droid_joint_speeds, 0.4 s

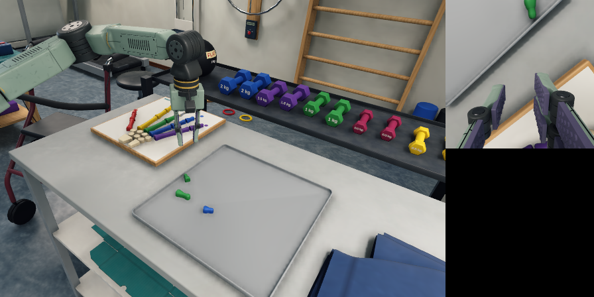R joints -5 107 85 89 73 95 46, 633 -359 87, 1 0 -100, -75 66 0, 30. Torso joints 563. Base. Camera 126 -839 511, 68 48 -55, 60 -80 5

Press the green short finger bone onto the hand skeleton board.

[0.46, 0.13, 0.18, 0.05, -0.15, -0.19, -1.87, 0.75, 0.000, 0.000, 0.000, 0.000]
